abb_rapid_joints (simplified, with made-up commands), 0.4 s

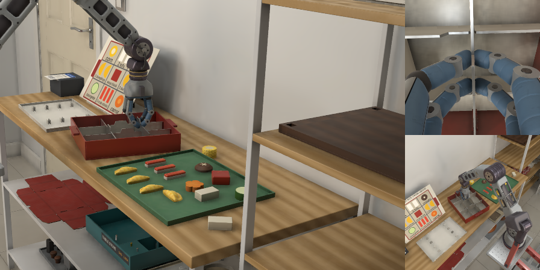R joints 5 34 100 1 45 7, 871 -52 68, 1 1 -100, 97 -23 0, 0, tips 18 -5 146, 18 7 146, -18 7 146, -18 -5 146. Torso joints 345. Base. Camera -39 -1715 657, 55 78 -31, 82 -57 4
MoveAbsJ [5.4,34.3,100.1,0.7,45.3,7.3], v10, fine, tool0;
g_MoveTo 0.0;
Set_thumb [18.4,-5.1,145.5];
Set_index [18.4,6.9,145.7];
Set_middle [-18.4,6.9,145.8];
Set_ring [-18.4,-5.2,145.8];
Set_torso [345.4];
Set_base [0.0,0.0,0.0];

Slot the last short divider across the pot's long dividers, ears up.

MoveAbsJ [5.4,35.9,100.7,0.6,43.0,7.3], v50, fine, tool0;
Set_thumb [18.4,15.9,132.4];
Set_index [18.4,-25.1,124.6];
Set_middle [-18.4,-25.1,124.8];
Set_ring [-18.4,26.8,124.8];
